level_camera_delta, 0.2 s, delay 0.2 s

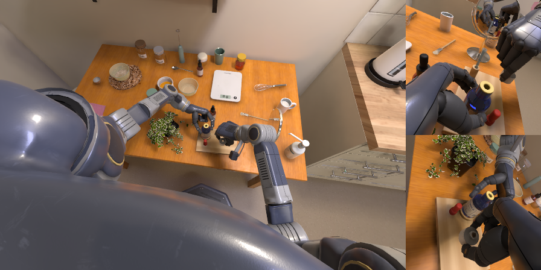R 89 684 276, 0 100 0, -76 0 65, 15, tips 15 25 124, 15 66 125, 7 44 65, -10 41 57, -21 41 52. L 15 708 346, 30 56 -77, -93 0 -36, 38, tips 15 -19 124, 24 -71 125, 7 -72 125, -10 -43 56, -22 -42 51. Base. Head 22 66. Camera 783, 0 91 41, 100 0 0

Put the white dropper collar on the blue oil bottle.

R460438536500446500485t501519495i503481494m500501499r500501499l500500499 L500500500500500500485t502471492i498515496m499515495r500501500l500500500 B500500500 E500500
